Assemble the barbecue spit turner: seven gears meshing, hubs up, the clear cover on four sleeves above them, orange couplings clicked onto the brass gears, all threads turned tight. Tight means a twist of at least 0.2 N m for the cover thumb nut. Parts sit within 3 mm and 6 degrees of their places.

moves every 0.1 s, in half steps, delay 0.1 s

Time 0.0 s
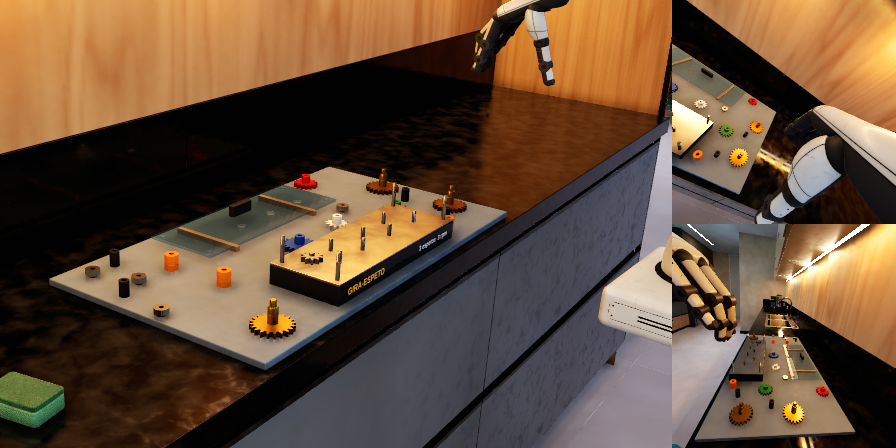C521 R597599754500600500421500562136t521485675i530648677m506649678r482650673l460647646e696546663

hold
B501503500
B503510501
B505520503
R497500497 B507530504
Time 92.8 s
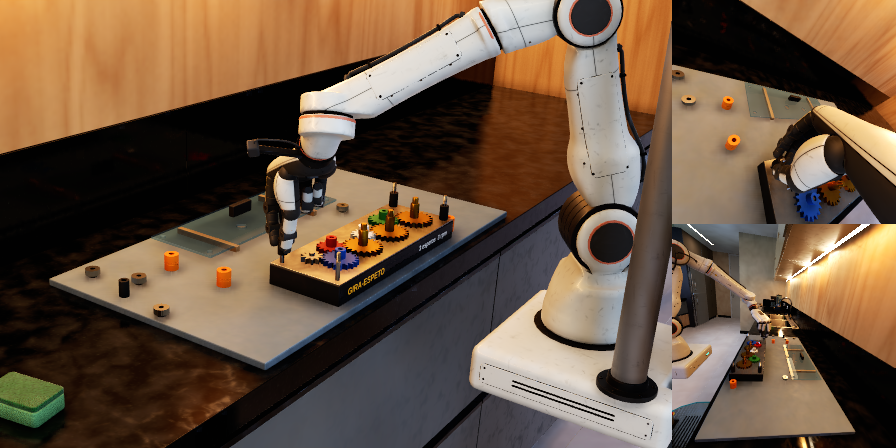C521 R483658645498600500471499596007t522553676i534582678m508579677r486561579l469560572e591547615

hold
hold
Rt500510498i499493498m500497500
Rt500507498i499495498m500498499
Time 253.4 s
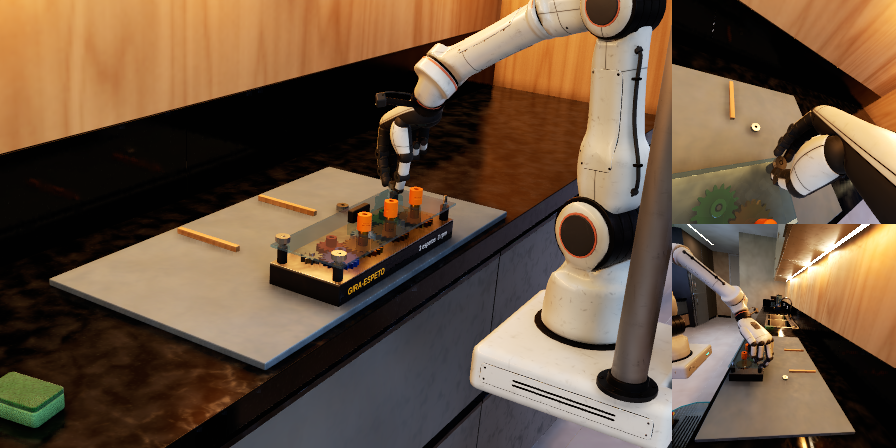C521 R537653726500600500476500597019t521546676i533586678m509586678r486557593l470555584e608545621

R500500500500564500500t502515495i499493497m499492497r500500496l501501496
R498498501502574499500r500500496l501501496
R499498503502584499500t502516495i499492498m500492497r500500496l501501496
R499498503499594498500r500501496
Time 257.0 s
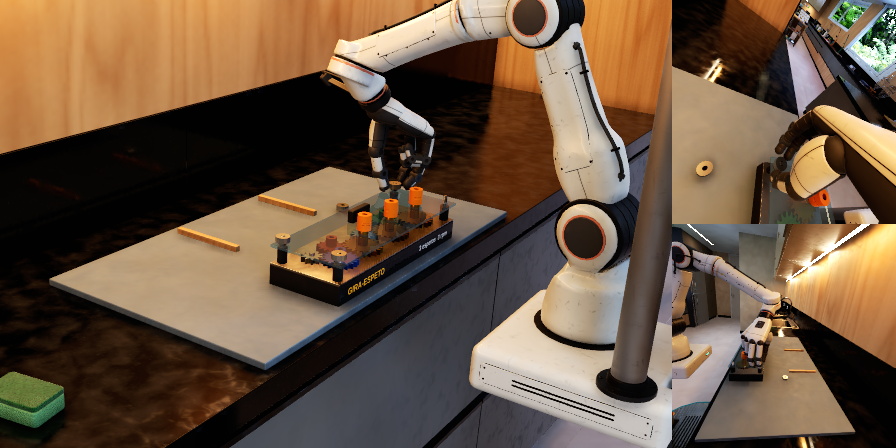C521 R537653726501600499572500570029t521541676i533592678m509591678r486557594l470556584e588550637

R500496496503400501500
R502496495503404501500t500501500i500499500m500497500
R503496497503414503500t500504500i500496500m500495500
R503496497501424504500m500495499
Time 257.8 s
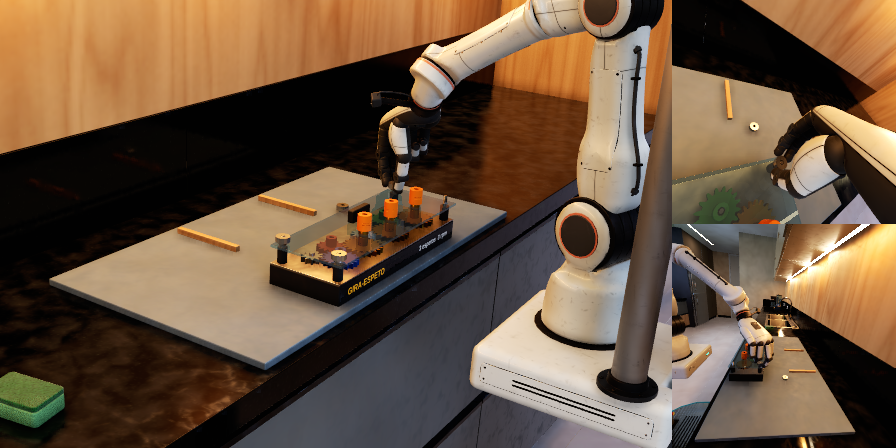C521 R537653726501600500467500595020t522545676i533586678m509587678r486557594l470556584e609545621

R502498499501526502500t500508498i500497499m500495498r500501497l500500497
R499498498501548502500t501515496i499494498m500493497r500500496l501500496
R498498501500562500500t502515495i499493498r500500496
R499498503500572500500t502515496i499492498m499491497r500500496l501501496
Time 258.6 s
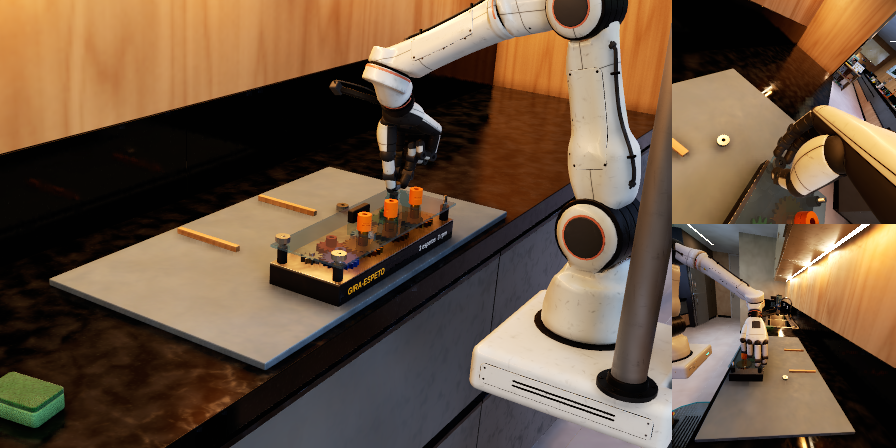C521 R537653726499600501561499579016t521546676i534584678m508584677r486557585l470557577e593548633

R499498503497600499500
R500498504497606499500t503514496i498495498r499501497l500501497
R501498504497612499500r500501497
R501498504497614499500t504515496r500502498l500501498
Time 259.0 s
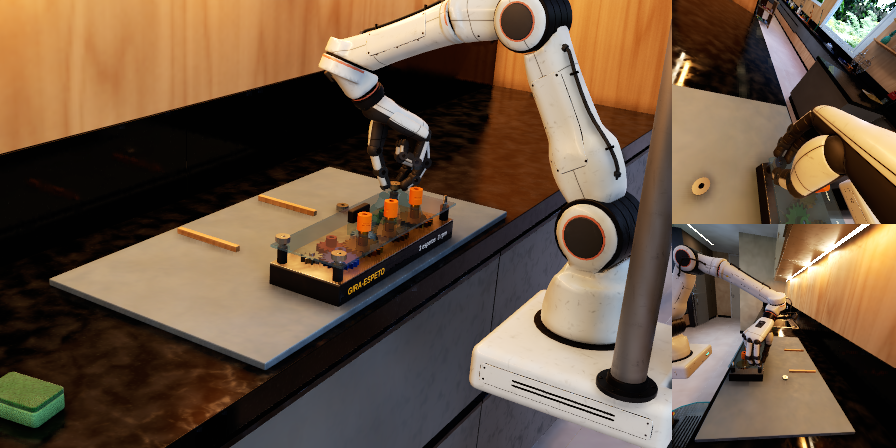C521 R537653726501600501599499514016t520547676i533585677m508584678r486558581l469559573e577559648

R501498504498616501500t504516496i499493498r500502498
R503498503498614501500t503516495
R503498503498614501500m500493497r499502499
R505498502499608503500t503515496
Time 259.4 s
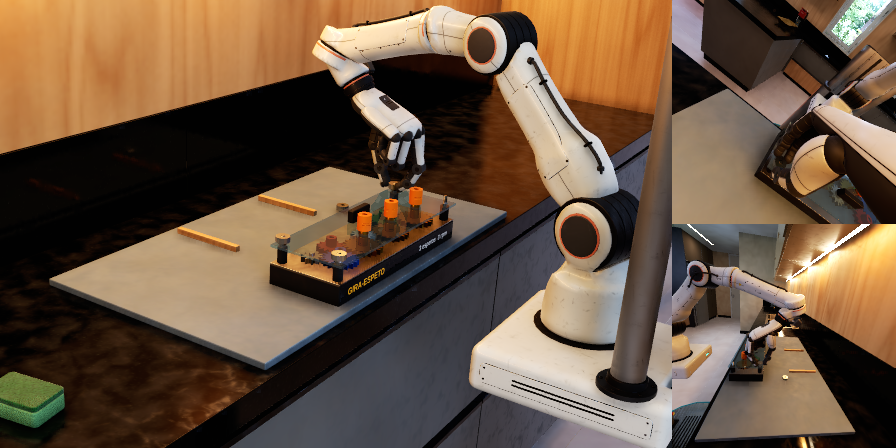C521 R537653726502600501575499434016t521548676i534585678m508585678r486560580l469559572e572571665

R505498502499598503500t502509497i499495498m500496498
R504496500499580503500t500502500i500499500m500499500r500499500
R504496500499554503500t500499500i500501500m500501500
R504496500500526504500t500499500i500502500m500501500
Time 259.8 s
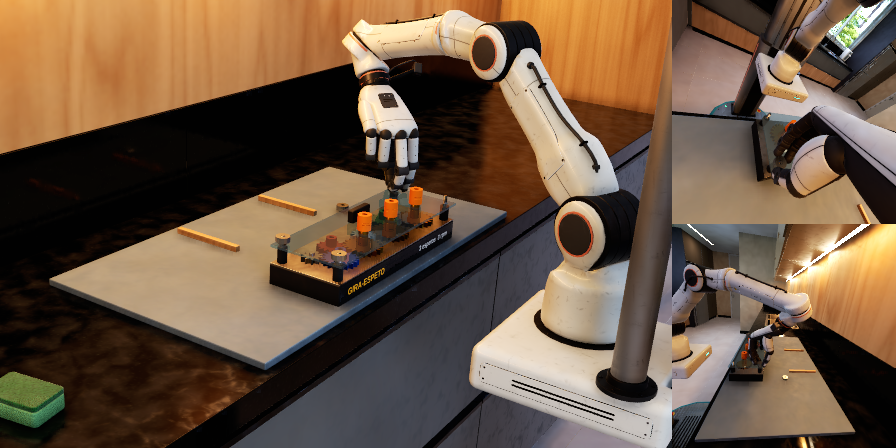C521 R537653726502600499526499403018t520546676i534586678m508586678r486560580l469559572e577573671

Rt501498500i500502500m500502500
Rt501498500i500503500m500502500
Rt501496500i500504500m500503500
Rt500498500i500503500m500503499
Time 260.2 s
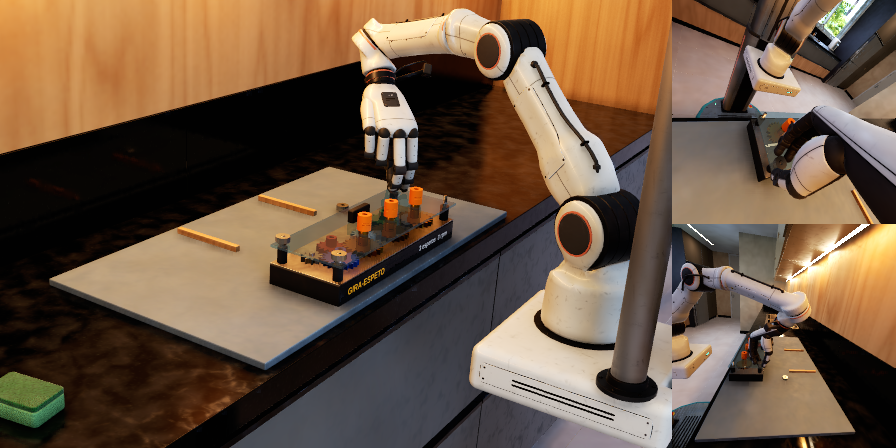C521 R537653727500600499523499403024t521543676i534589678m508589678r486560580l469559572e578573671

R501498497
Rm500502500r500499502l500499502
Rt500499500i500501500r501499502l501496504
Rr501498508l500497507
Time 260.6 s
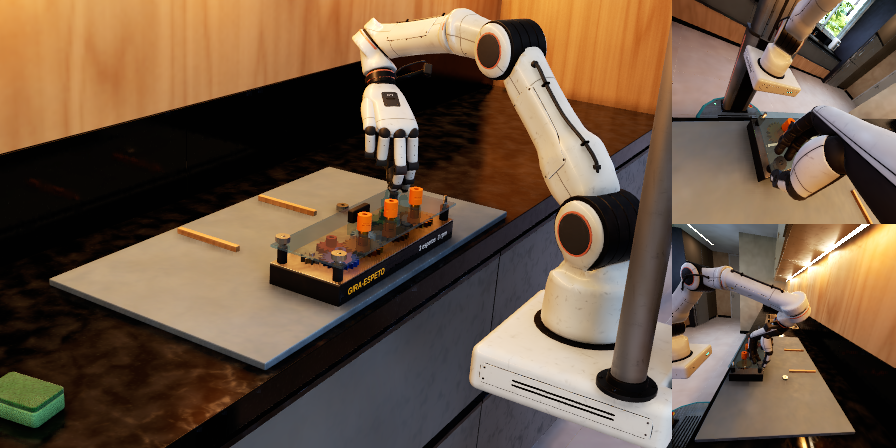C521 R537653727500600499523499403028t521542676i534591678m508591678r486559582l469558574e578573671

Rm501500500l500499504
Rr499499505l501500503
Rr499500503l501500502
R501500497500484500500r499500503
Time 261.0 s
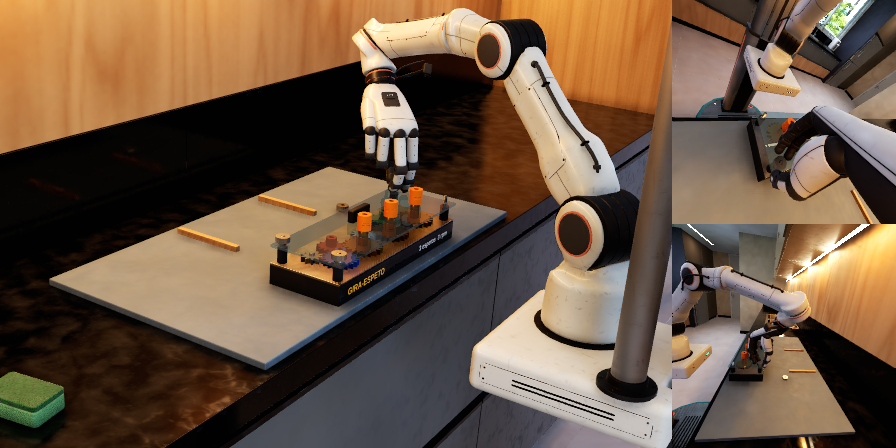C521 R537653727500600499523499403029t521541676i534592678m509591678r486557588l469556579e578573671

R501500497497464499500r500500503l500500502
R499500498497440497500r500500503l501500502
R497500499497422497500r500500503l501500502
R497498497499408496500l501500503
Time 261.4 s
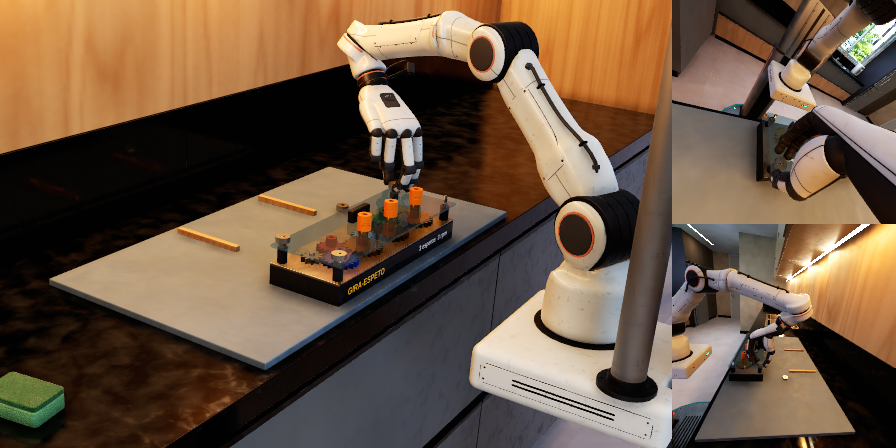C521 R537653727501600497560497420029t521541676i534592678m509591678r486557592l470556582e573574669

R499498496498398494500
R498498494500390494500r500500501
R498498494502390495500
R500496494503392497500
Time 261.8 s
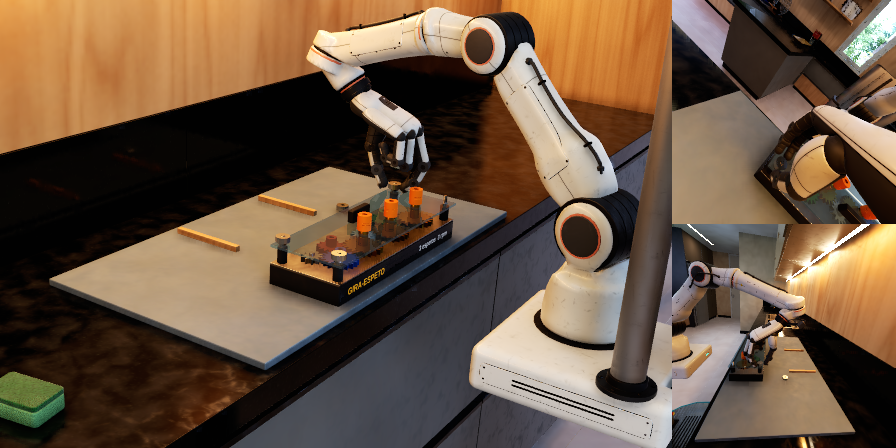C521 R537654726505600499599495487029t521541676i534592678m509591678r486557594l470556584e572565656

R500494496501396497500
R500496496502398499500
R502496495502398499500
R505498492502402499500t495502500
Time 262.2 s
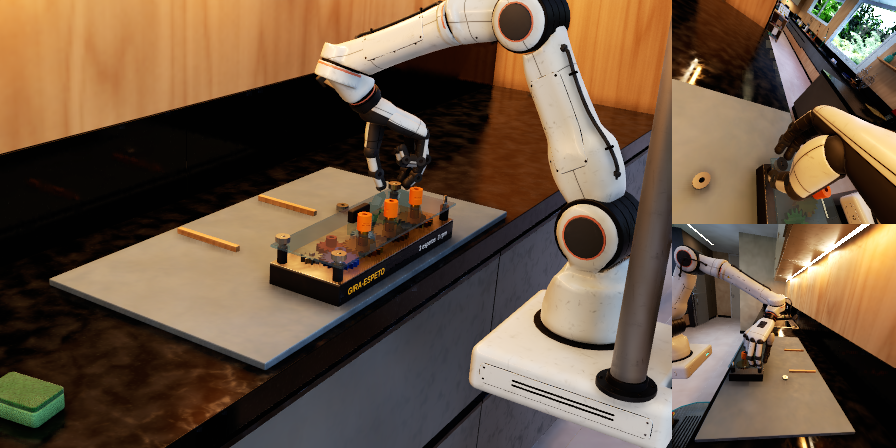C521 R536653727505600503580494560031t529539677i534592678m509591678r486557594l470556584e584552639

R506498489502406499500t490502500
R508498488500406500500t486502500
R513498489500408500500t483501500i500498500m500498500
R517500489500414500500t484502500i500495500m500495500
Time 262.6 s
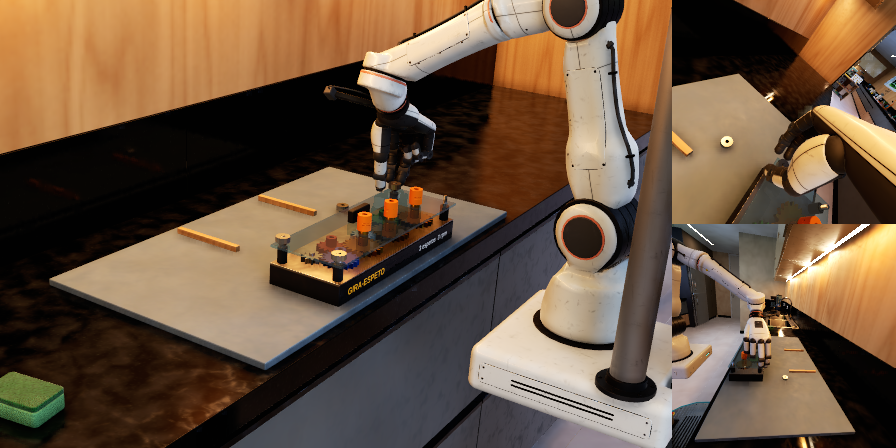C521 R537653726503600505523494597026t522544677i534591678m509591678r486557594l470556584e601546626

R507500495501420502500t499500500
R504500499501430502500t501498500i500495500m500495500
R504500499501448504500i500495500m499500500
R504500499501464504500t500505499i499497499m500497499r500500499
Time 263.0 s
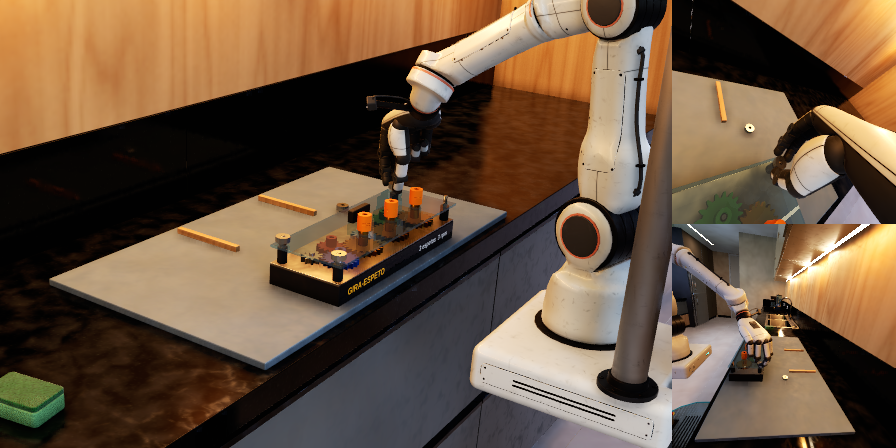C521 R537653725500600505473495596020t522544676i534586678m509587678r486557594l470556584e610545619

R502500499501496502500t501519495i498492497m499491496r500500496l500500497
R499502498501526502500t503531489i497486494m499485493l501500496
R499500498501548502500t503532488i497484494m499484493r500500496
R498500501500566500500t504532488i497484494m500483493r500500496l501501496
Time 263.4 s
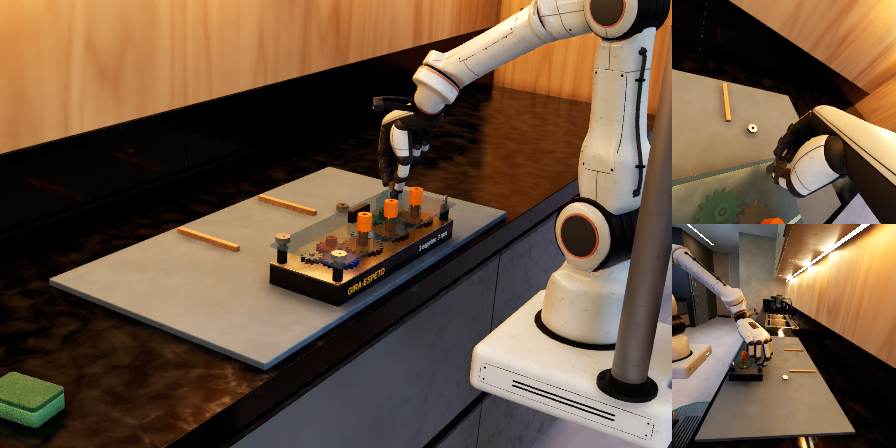C521 R537654725499600505485495599015t521549675i534585677m508585677r486557590l470556581e609545620

R499500503502578499500t504530488r500500496
R497498503502584499500t504531488r500501496l500501497
R497500503499588498500r500501496l500501497
R500500504499594498500
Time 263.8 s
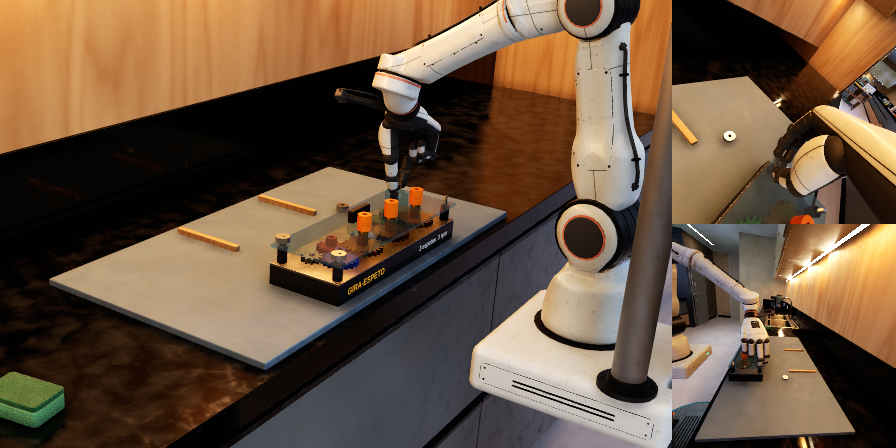C521 R537653725502600506545494589015t520549676i534584677m509585678r486558585l470557577e597547629

R500500504499594498500t506532488r500501496l500501497
R501500504499598498500
R501500504497604499500i497486495m499483492r499501497l500501497
R503500503497606499500
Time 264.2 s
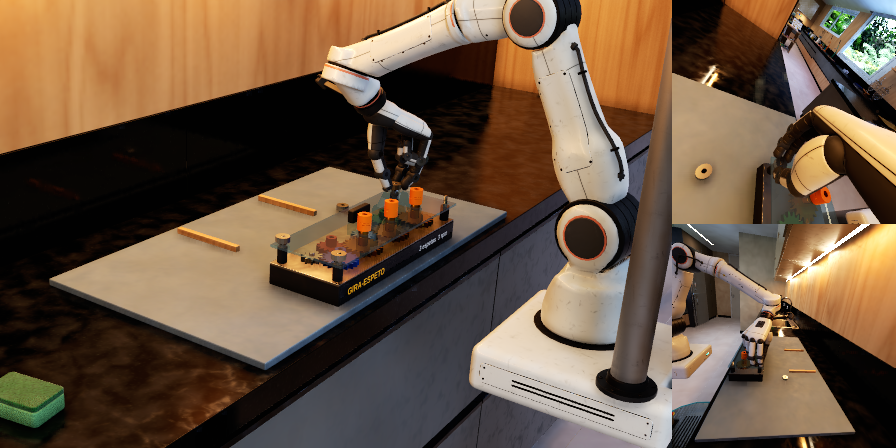C521 R537653726505600503593494536014t519549676i534583677m509586678r486558581l469558574e579556644

R503498503497604499500t508532488r499502498l500501499
R503500501498606501500
R504500500498610501500t512532487i497487495m498482491r500502499
R504500500498612501500
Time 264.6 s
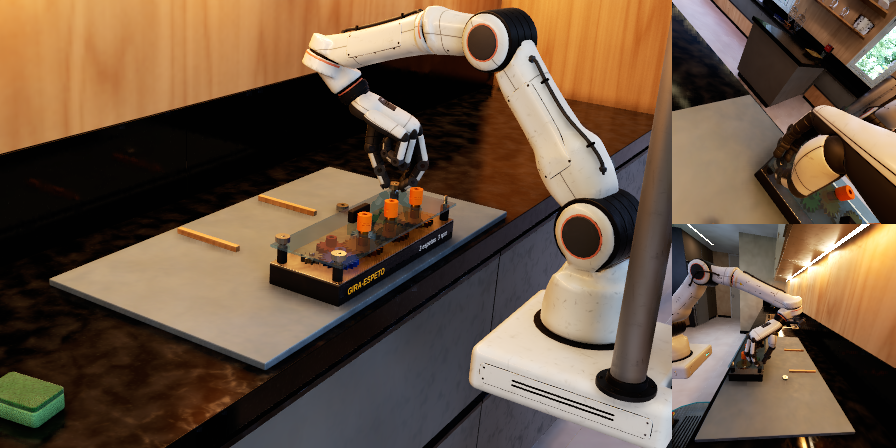C521 R537653726506600499591494459013t514549675i534582677m509585677r486560580l469559573e570570662

R503500501499606503500t516532488
R504500500500600504500
R508498503499584503500t518530488i496482493m499488494r500501499
R510496505499568503500m500491496
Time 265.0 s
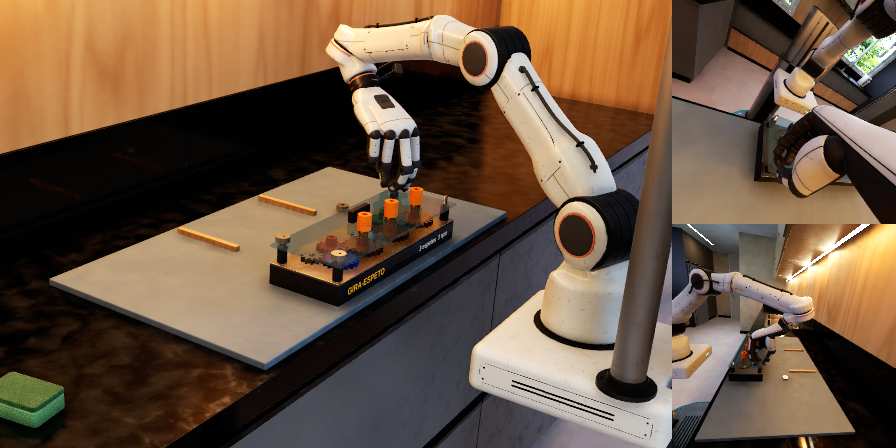C521 R536654726504600495541494409008t514551674i534586678m508576673r486561580l469559573e573577672

R510496505499542503500t511529489i497483494m500495498
R510496505499518503500
R510498503501506502500
hold
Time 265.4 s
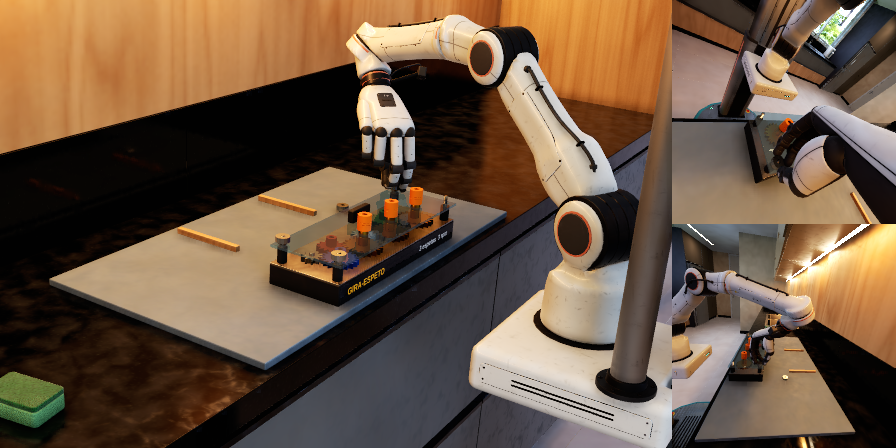C521 R536654726502600494523494403006t512553674i535585678m508577674r486561579l469559572e576576674

hold
Rt513525491i496484494m500493497
R510496503t507512497i498492498m500497499
R510494503500498500500t500499500i500501500m500500501
R510490503500482500500m500501500
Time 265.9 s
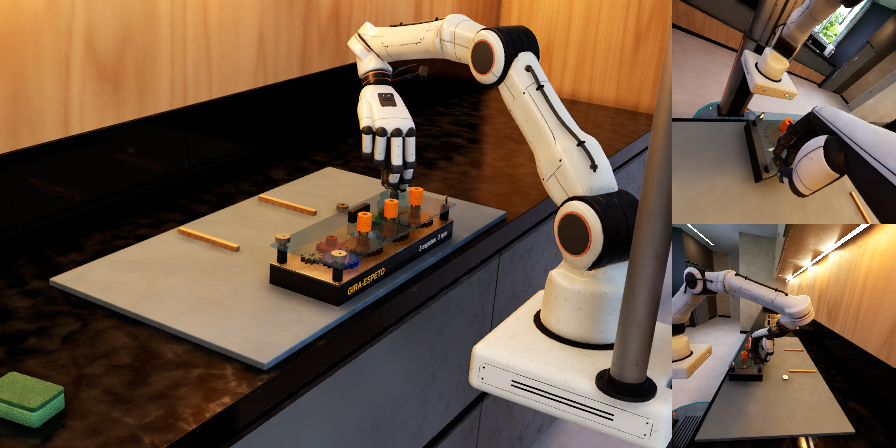C521 R536653726502600494524494403008t511552674i535586678m508577674r486561579l469559572e577576674

R510488503502462499500t500499500i500502500m500502500
R507490502502442499500t501499500i500502500m500501499
R504490500502428499500t501497500i500504500m500501499
R504488500501418497500t504490501i499507500m501510500r500499502l500500503
